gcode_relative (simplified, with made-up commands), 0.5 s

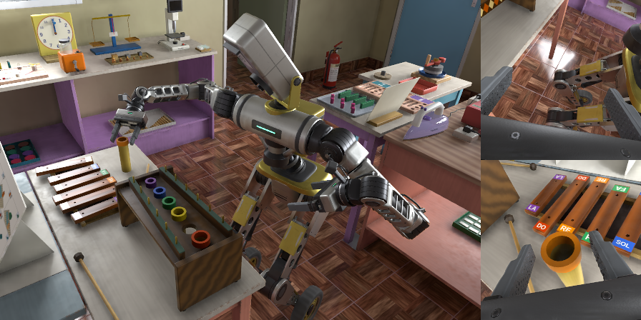R 337 -481 893, 77 41 -49, 47 -89 0, 65. L 245 239 959, -1 -85 -52, -100 -1 3, 110. Base. Camera 1016 625 1599, -66 -53 -53, -64 77 4

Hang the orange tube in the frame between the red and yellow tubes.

T1 G91 G1 X0.4 Y-0.1 Z4.0 A-8.1 B13.9 C-1.0 S65.4
